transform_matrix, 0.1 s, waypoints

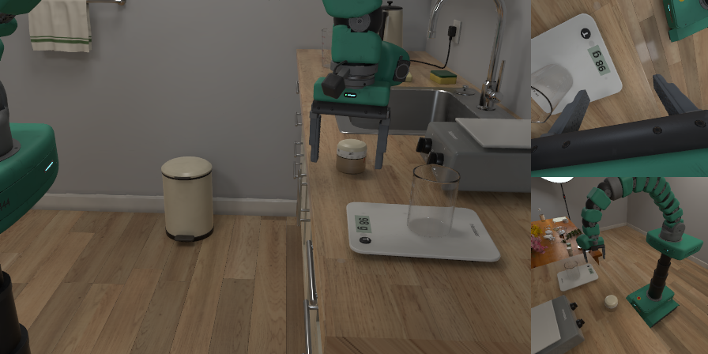R 674 -22 123, -1 1 -100, -98 22 1, 91. Camera 572 -812 417, -3 92 -39, 100 4 1
matrix: -0.216 -0.976 -0.006 0.674 -0.976 0.216 0.008 -0.022 -0.006 0.008 -1.000 0.123; gripper: 0.091

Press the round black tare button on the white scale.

matrix: -0.707 -0.707 -0.009 0.679 -0.707 0.707 -0.002 -0.101 0.008 0.005 -1.000 0.094
